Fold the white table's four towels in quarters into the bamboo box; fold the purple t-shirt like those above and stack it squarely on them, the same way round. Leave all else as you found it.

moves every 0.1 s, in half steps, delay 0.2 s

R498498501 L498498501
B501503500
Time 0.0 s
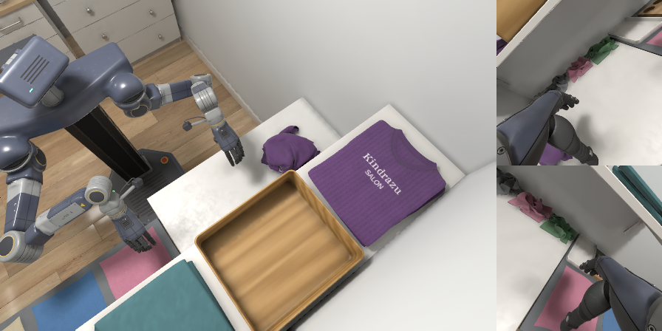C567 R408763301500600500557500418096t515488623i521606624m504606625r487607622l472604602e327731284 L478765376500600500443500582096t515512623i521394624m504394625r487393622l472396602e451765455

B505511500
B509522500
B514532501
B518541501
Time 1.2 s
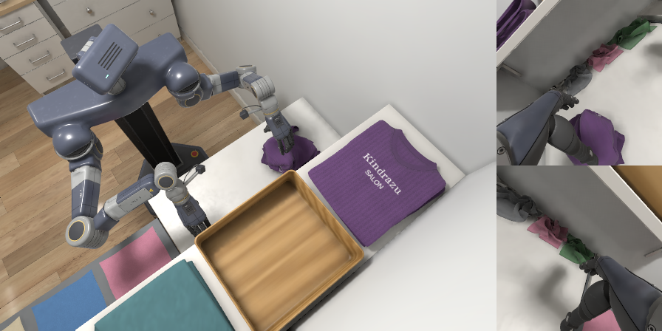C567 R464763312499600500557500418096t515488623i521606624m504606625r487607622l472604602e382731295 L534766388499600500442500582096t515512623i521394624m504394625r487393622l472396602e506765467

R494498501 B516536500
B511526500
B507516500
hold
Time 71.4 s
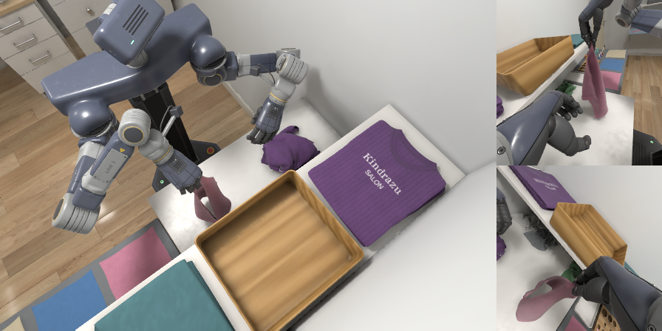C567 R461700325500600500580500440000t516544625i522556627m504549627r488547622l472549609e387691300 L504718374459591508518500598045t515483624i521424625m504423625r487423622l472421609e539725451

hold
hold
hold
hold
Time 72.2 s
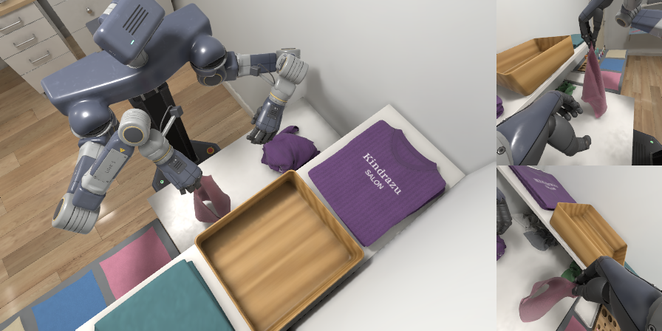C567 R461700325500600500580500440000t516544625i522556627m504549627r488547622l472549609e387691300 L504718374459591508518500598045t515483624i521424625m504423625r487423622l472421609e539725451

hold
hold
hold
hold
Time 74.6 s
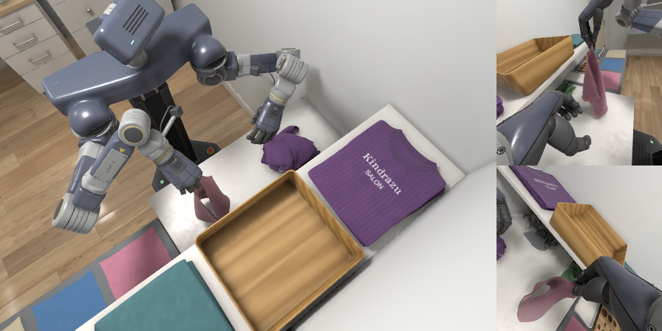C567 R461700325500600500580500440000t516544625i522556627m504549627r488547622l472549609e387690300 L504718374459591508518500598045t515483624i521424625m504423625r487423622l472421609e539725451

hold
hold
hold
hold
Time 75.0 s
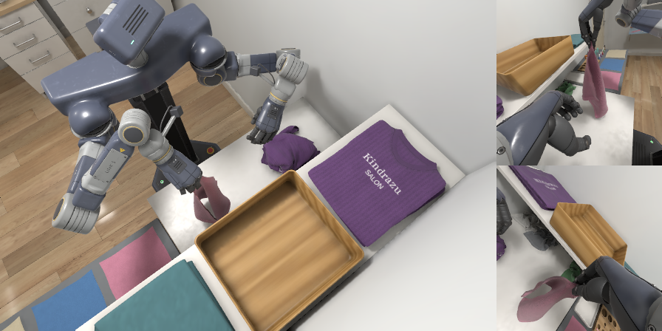C567 R461700325500600500580500440000t516544625i522556627m504549627r488547622l472549609e387690300 L504718374459591508518500598045t515483624i521424625m504423625r487423622l472421609e539725451

hold
hold
hold
hold
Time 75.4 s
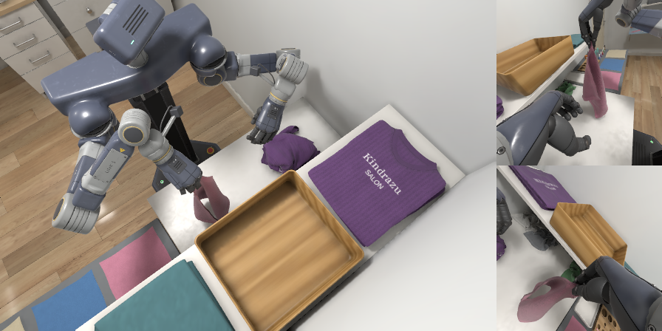C567 R461700325500600500580500440000t516544625i522556627m504549627r488547622l472549609e387690300 L504718374459591508518500598045t515483624i521424625m504423625r487423622l472421609e539725451

hold
hold
hold
hold
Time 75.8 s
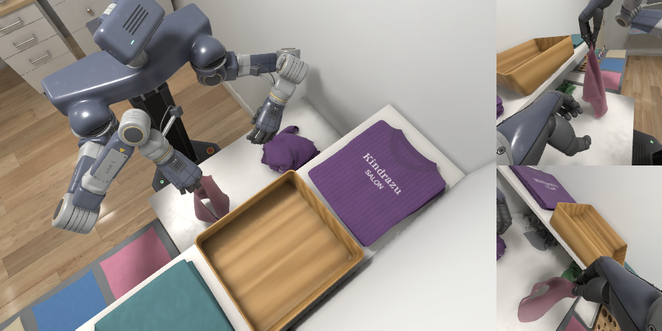C567 R461700325500600500580500440000t516544625i522556627m504549627r488547622l472549609e387690300 L504718374459591508518500598045t515483624i521424625m504423625r487423622l472421609e539725451

hold
hold
hold
hold
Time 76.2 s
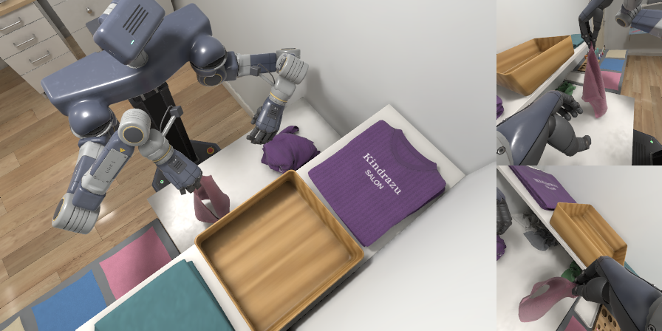C567 R461700325500600500580500440000t516544625i522556627m504549627r488547622l472549609e387690300 L504718374459591508518500598045t515483624i521424625m504423625r487423622l472421609e539725451

hold
hold
hold
hold
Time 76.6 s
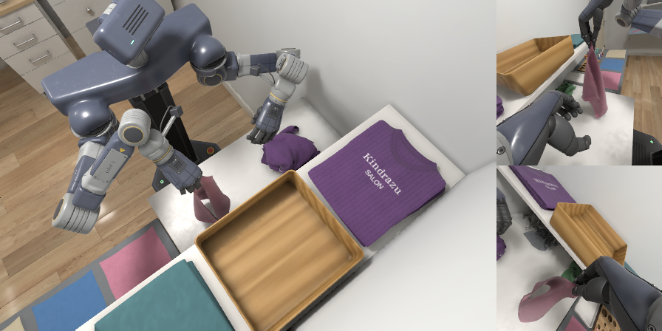C567 R461700325500600500580500440000t516544625i522556627m504549627r488547622l472549609e387690300 L504718374459591508518500598045t515483624i521424625m504423625r487423622l472421609e539725451

hold
hold
hold
hold
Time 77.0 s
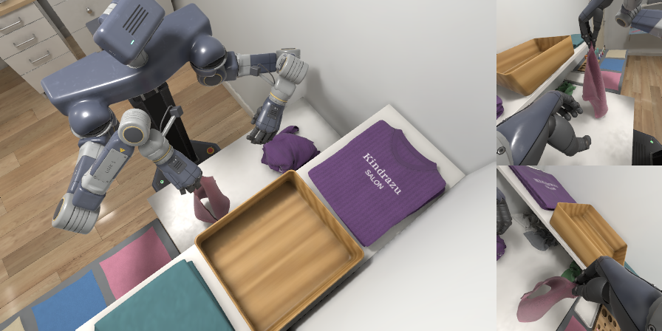C567 R461700325500600500580500440000t516544625i522556627m504549627r488547622l472549609e387690300 L504718374459591508518500598045t515483624i521424625m504423625r487423622l472421609e539725451

hold
hold
hold
hold
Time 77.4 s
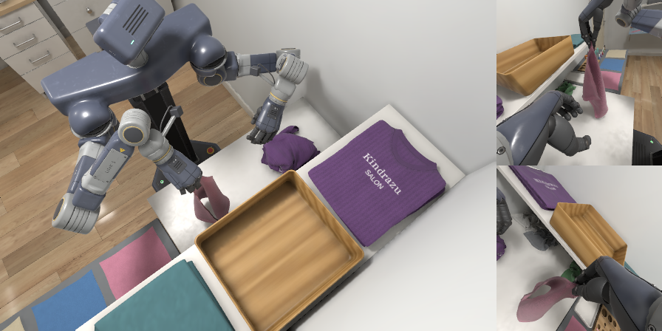C567 R461700325500600500580500440000t516544625i522556627m504549627r488547622l472549609e387690300 L504718374459591508518500598045t515483624i521424625m504423625r487423622l472421609e539725451

hold
hold
hold
hold
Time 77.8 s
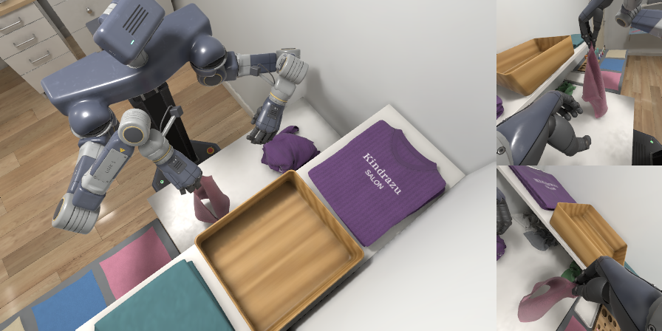C567 R461700325500600500580500440000t516544625i522556627m504549627r488547622l472549609e387690300 L504718374459591508518500598045t515483624i521424625m504423625r487423622l472421609e539725451

hold
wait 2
R498498500 B499500500
R501498496 B497500500
R501498494 B495500500
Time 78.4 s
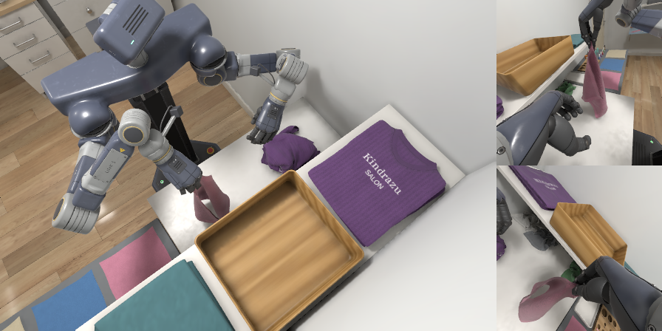C567 R461700325500600500580500440000t516544625i522556627m504549627r488547622l472549609e387690300 L504718374459591508518500598045t515483624i521424625m504423625r487423622l472421609e539725451

R504498493 B494500500
R507498489 B492500500
R510500484 B490500500
R511500482 B488500500
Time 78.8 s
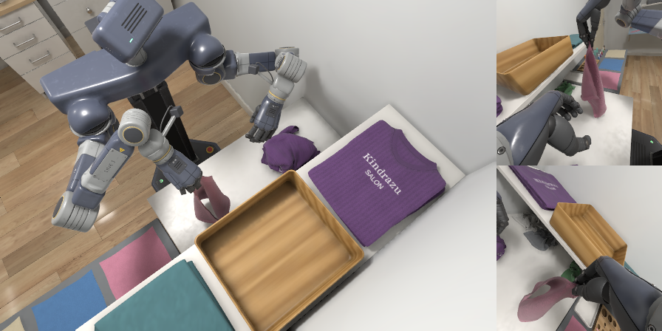C567 R461700325500600500580500440000t516544625i522556627m504549627r488547622l472549609e386691301 L503718376459591508518500598045t515483624i521424625m504423625r487423622l472421609e538725453

R511498482 B487500500
R511498480 B486500500
R513498479 B486500500
R514498477 B485500500
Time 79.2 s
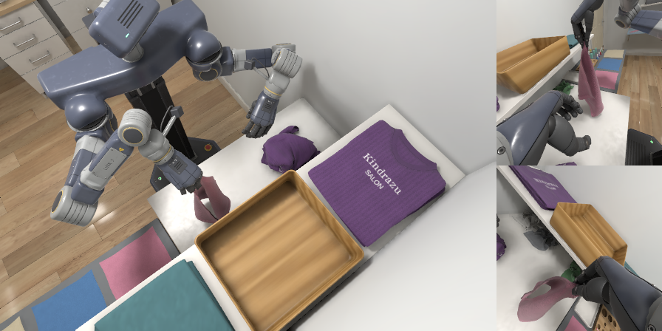C567 R461700325500600500580500440000t516544625i522556627m504549627r488547622l472549609e384692305 L499718381459591508518500598045t515483624i521424625m504423625r487423622l472421609e535725457

R514500475 B485500500
R514500475 B484500500
R514498477 B484500499
R514498477e502496500 B485500499
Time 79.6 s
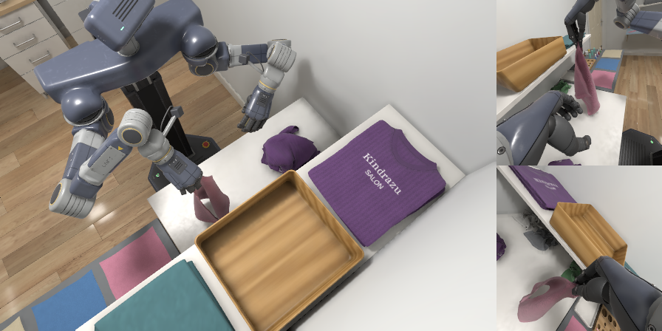C567 R461700325500600500580500440000t516544625i522556627m504549627r488547622l472549609e382692310 L496718386459591508518500598045t515483624i521424625m504423625r487423622l472421609e531725462

R514498477 B486500500
R513498479 B486500500
R511500480 B487500500
R508498483 B489500500
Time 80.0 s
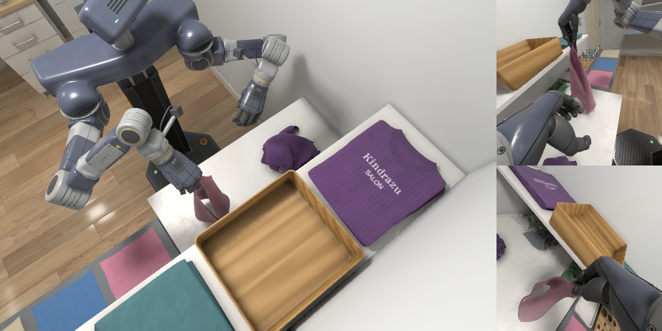C567 R461700325500600500580500440000t516544625i522556627m504549627r488547622l472549609e378692318 L491718392459591508518499598045t515483624i521424625m504423625r487423622l472421609e526725469

R508498485 B491500500
R507500487 B492500500
R504500491 B494500500
R501498494 B495500500
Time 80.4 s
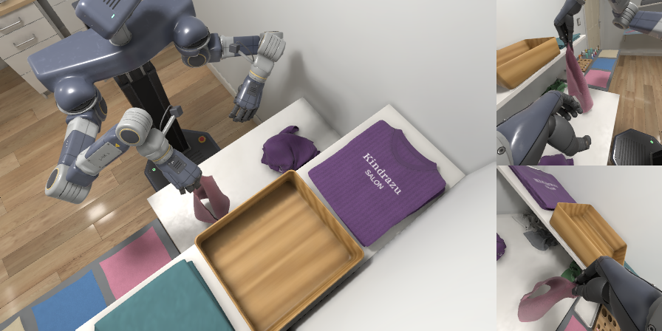C567 R461700325500600500580500440000t516544625i522556627m504549627r488547622l472549609e377692321 L489718396459591508518500598045t515483624i521424625m504423625r487423622l472421609e524725472

hold
R498498500
hold
hold
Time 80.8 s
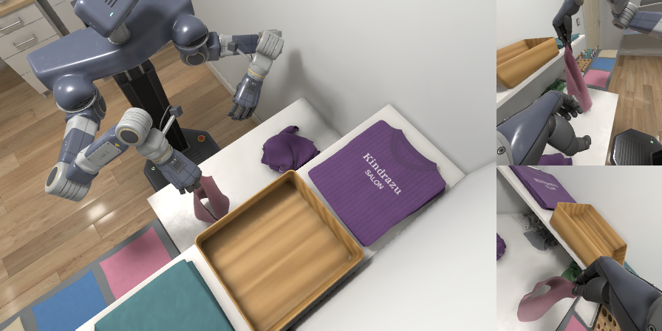C567 R460700325500600500580500440000t516544625i522556627m504549627r488547622l472549609e377693322 L488718397459591508518500598045t515483624i521424625m504423625r487423622l472421609e523725474

hold
hold
hold
hold
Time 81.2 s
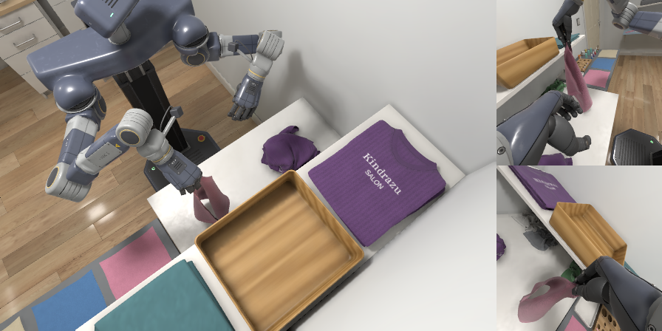C567 R461700325500600500580500440000t516544625i522556627m504549627r488547622l472549609e377693322 L488718397459591508518499598045t515483624i521424625m504423625r487423622l472421609e523725473

hold
hold
hold
hold
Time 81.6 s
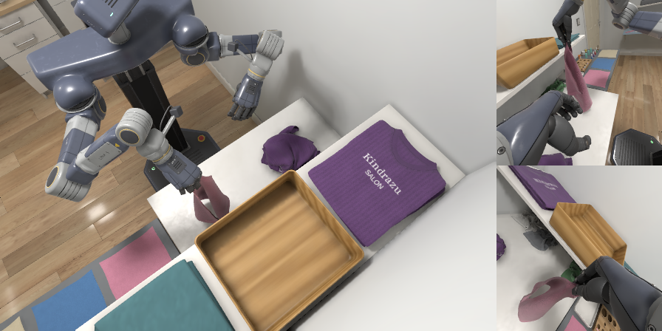C567 R461700325500600500580500440000t516544625i522556627m504549627r488547622l472549609e377692322 L488718397459591508518500598045t515483624i521424625m504423625r487423622l472421609e523725474

hold
hold
hold
hold
